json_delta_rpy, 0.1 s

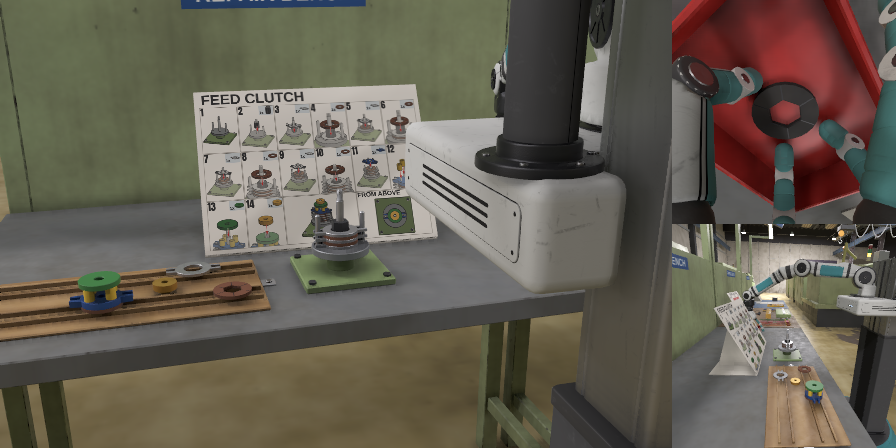R 751 -198 18, 0 0 -100, 9 100 0, 63, tips 0 -40 147, 94 -31 142, 23 32 146, -23 32 146, -96 -31 142. Base. Camera -495 430 406, 93 -20 -30, -22 -98 -1

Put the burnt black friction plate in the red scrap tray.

{"arm": {"grip": 0.49, "thumb": {"thumb_x": 0.0, "thumb_y": -1.3, "thumb_z": -1.0}, "index": {"index_x": 5.2, "index_y": -1.3, "index_z": -3.7}, "middle": {"middle_x": 0.5, "middle_y": 1.3, "middle_z": -0.1}, "little": {"little_x": -3.5, "little_y": -1.1, "little_z": -2.9}}}
